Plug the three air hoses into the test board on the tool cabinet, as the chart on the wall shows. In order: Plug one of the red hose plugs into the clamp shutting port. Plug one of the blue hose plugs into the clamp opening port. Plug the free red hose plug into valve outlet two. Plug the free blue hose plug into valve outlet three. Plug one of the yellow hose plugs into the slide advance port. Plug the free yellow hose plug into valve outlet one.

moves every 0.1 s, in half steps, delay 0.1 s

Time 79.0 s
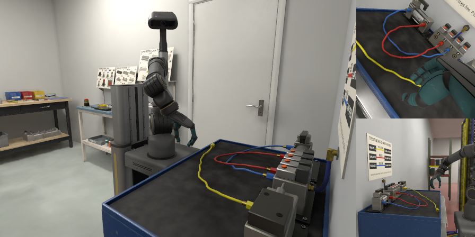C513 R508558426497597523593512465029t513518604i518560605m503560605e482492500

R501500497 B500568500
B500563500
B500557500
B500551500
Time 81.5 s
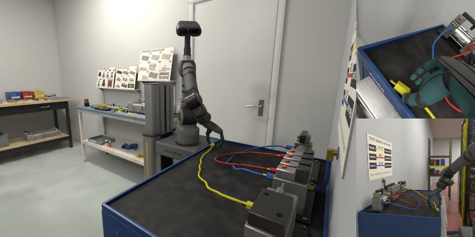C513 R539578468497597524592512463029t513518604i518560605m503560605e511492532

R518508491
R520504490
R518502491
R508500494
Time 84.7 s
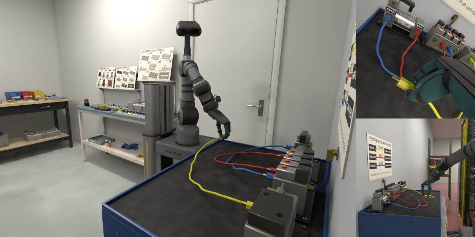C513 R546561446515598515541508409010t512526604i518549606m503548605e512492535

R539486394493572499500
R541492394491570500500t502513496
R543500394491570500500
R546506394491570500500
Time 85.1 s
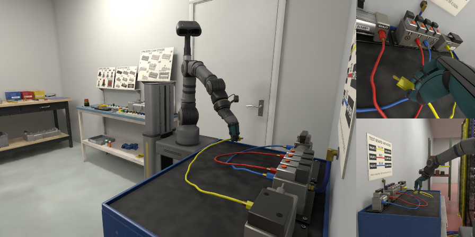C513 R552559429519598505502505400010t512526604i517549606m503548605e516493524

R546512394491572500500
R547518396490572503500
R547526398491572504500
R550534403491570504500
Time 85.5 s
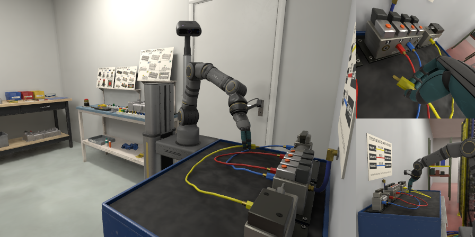C513 R560562412519598494463501407010t512526604i517549606m503548605e524498508

R547538419492560506500
R543540438494546505500
R532532462496530504500
hold
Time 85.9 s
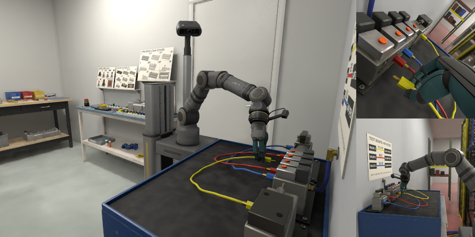C513 R567568400513598486438497422010t512526604i517549606m503548605e535509496

hold
Rt502511497i500491497
Rt502509498i500492497m500498499
hold
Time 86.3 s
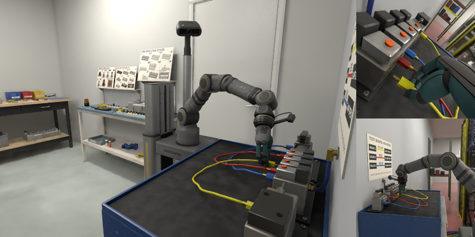C513 R568569399512598485436496423010t512526604i518549606m503548605e537510494

R501500497
R505500493500504500500
R512500487500506500500
R516500487500506500500
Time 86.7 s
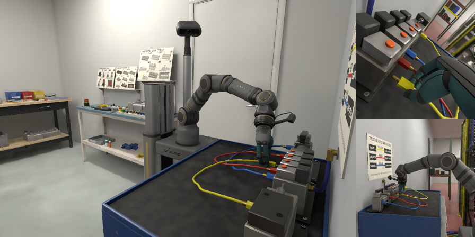C513 R568569398512598485435496424010t513525604i518549605m503548605e538512494

R514500488
R513500491
R514500493
R514500493
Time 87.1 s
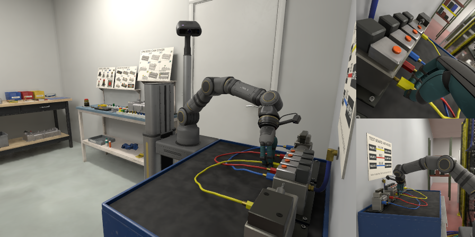C513 R571569397512598485434496425010t512525604i518549605m503548605e539514492

R513500494
Rt503511497
Rt504512497i500491497
R508500498t505513496i500490497m501496499
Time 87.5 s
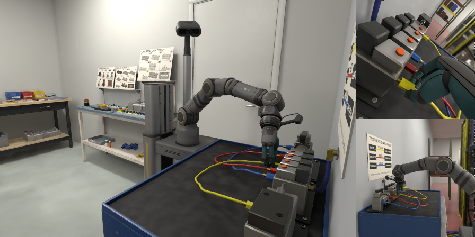C513 R571569396512598485434496425010t511526604i518549605m503548605e540516491

Rt505513496m501496498
Ri499490496
Rm500496498
Rt505515495i498488495m500495498
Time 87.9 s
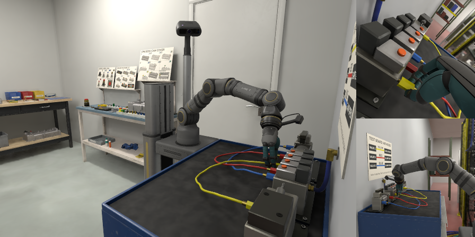C513 R572569396512598485434496425010t512526604i518549606m504548605e540516491

R508500498t505524490i498482492m500493496
R512500496t506527488i499480491m500491496
R518500496t506528488i497479490
R521500494t504528488
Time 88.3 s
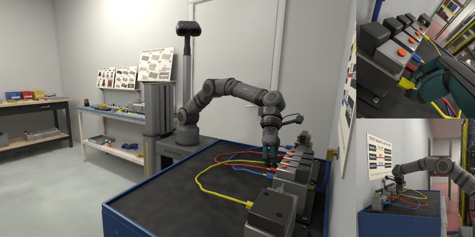C513 R572569396512598485433496425008t511527604i518549606m503548605e541516490

R521500494t505528487
R523502493
R525502492
R527502491
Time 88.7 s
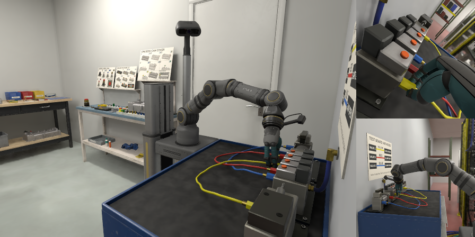C513 R573569395511598485433496426008t509529603i518549606m503549605e542518489

hold
R526502494
hold
hold
R511502499
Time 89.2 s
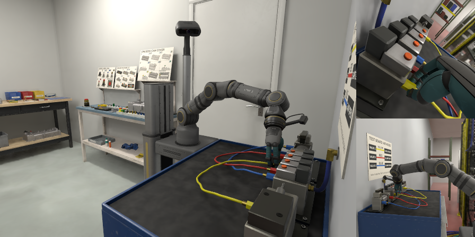C513 R574569395511598485433496426008t509529603i518550606m502549605e543520489

R503502501
R498500501
R496500502
hold
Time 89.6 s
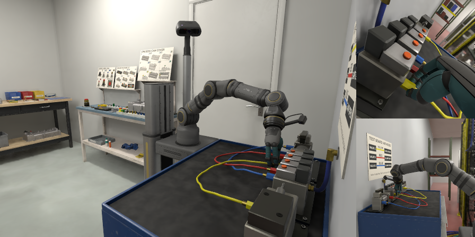C513 R574569395512598485433496425008t510528604i518550606m503549605e542518490

Rt506528488i498477490m501489495
hold
R500500500
hold
Rt505529487i497476489m501488495
Rt504526489i497479491m501490496
R502500499t503513495i498491496m500499498
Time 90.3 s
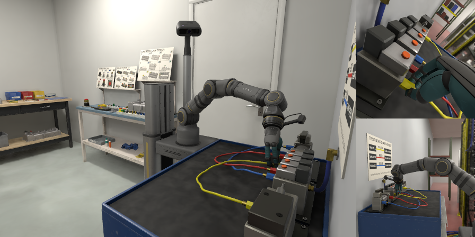C513 R573569395512598485434496425008t511527604i519549607m503548606e541517490

R504500498t502497499i499506499m500509499
Rt501491500i499512499m500512500
Rt501490501i499511499m500511500
Rm500505500
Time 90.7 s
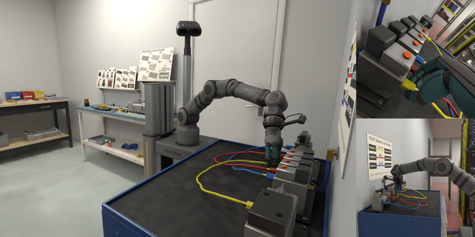C513 R574569395512598485434496425025t513521604i518559605m503559605e541518490

R496488502t500498500i500502500
R493468504i500499500
R487440509
R479416515
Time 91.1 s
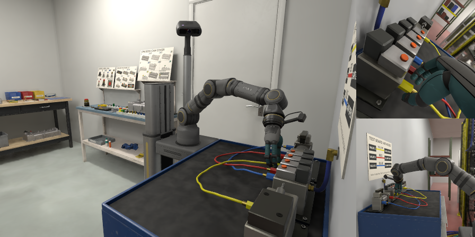C513 R573565396512598485434496425029t513519604i518560605m503560605e541516491

R466400526
R450396538e455442540
R434410551
R424438558
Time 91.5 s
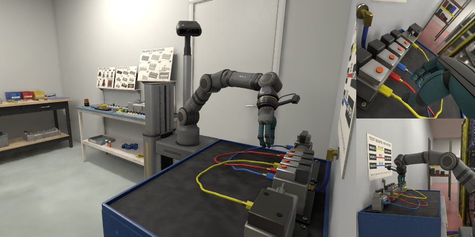C513 R566549401512598484434496425029t513519604i517560605m503560605e534507497

R426470557
R436496550
R451508536
R472508521
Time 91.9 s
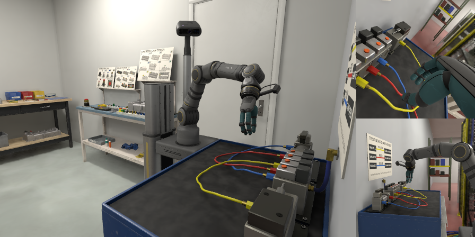C513 R555546410512598484434496425029t513519604i517560605m503560605e527499507

hold
hold
hold
hold
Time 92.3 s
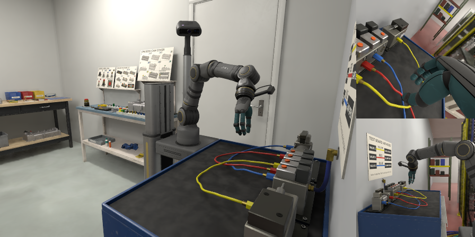C513 R553546411512598485434496425029t513519604i517560605m503560605e526498508

hold
hold
hold
hold
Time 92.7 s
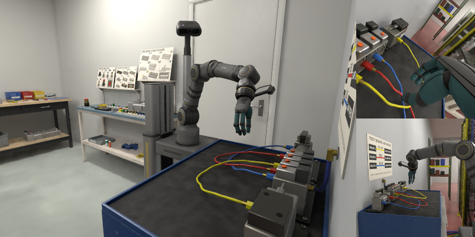C513 R553546411512598485434496425029t513519604i517560605m503560605e526498508

hold
hold
hold
hold
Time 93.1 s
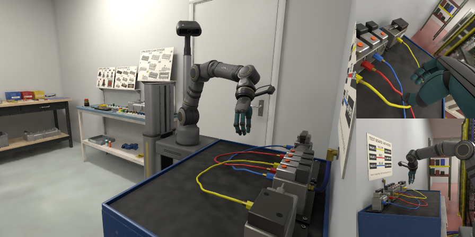C513 R553546411512598485434496425029t513519604i517560605m503560605e526498508

done
